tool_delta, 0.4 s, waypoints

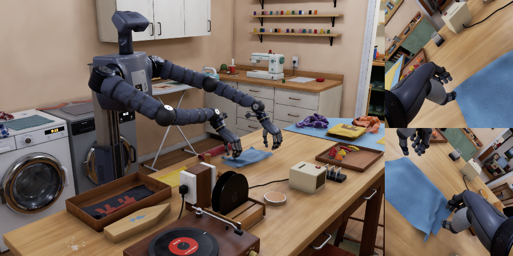R 190 678 1704, 0 100 0, 85 0 -52, 30, tips 15 24 124, 21 69 125, 4 70 125, -13 70 122, -27 72 109. L 401 679 1809, 0 100 0, -65 0 76, 30, tips 15 -24 124, 21 -69 125, 4 -70 125, -12 -69 122, -28 -72 109. Base. Camera 734, -1 30 95, 100 2 0

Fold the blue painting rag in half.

R514452504500501460501t500500500i500500500m500500500r500500500l500500500 L500500500500500500501t500500500i500499500m500500500r500500500l500500500 B500500500
